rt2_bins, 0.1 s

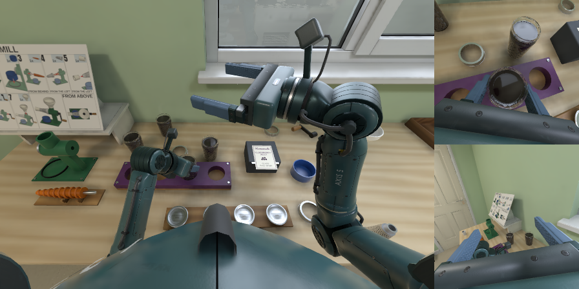R 399 1 417, 51 86 -7, 86 -50 10, 110. L 459 105 84, 53 -28 -81, -46 -89 0, 65. Base. Head 0 47. Camera 109 0 563, 68 0 -73, 0 -100 0

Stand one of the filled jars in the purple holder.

0 128 128 128 128 128 128 0 128 128 128 128 129 128 55 128 128 128 128 128
